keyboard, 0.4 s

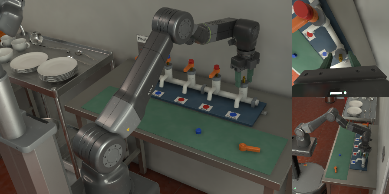R 327 781 1246, 0 100 0, 85 0 52, 52. Base. Camera 894, -5 55 83, 100 9 0

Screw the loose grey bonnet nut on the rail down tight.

> w1 q5 x19
